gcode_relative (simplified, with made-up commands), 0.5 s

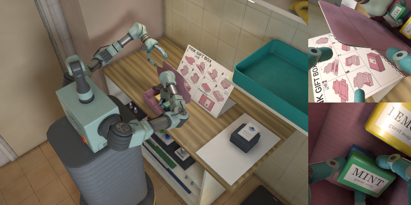R 518 29 843, 0 0 -100, 100 -7 0, 51, tips 0 -31 146, 30 18 147, -30 18 146. L 621 198 1056, 9 -84 -54, -82 24 -51, 86, tips 0 51 146, 44 -26 146, -44 -25 147. Base. Camera -220 -846 2191, 38 53 -76, 78 -63 -5

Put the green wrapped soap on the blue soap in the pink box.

T1 G91 G1 X0.2 Y-0.4 Z-0.1 A0.0 B0.0 C0.0 S61.1
T1 M100 (thumb) 0.0 -15.6 3.2
T1 M100 (index) 23.5 10.5 5.9
T1 M100 (middle) -22.7 11.6 6.0
T2 G91 G1 X3.1 Y-24.0 Z-16.0 A0.0 B0.0 C0.0 S87.3
